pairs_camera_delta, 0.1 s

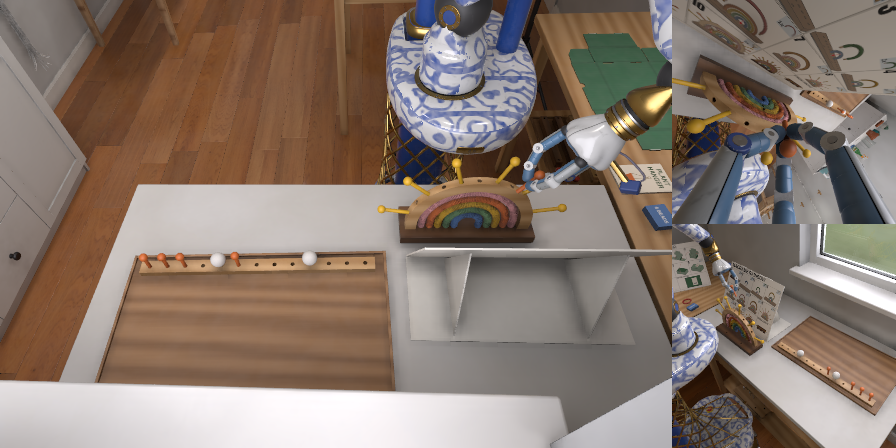R 348 -77 777, -52 48 70, -85 -25 -46, 2, tips 0 -7 146, 10 6 146, -8 4 147. Base. Camera 836, -4 -59 -81

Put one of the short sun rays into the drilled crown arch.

position x=+56 y=-7 z=+8 rotation rx=+3.6 ry=-7.6 rz=-0.2 grip=-2 thumb thumb_x=+0 thumb_y=+7 thumb_z=-3 index index_x=-10 index_y=-6 index_z=-6 middle middle_x=+11 middle_y=-6 middle_z=-6 | base forward=+0 left=+0 turn_left=+0.0
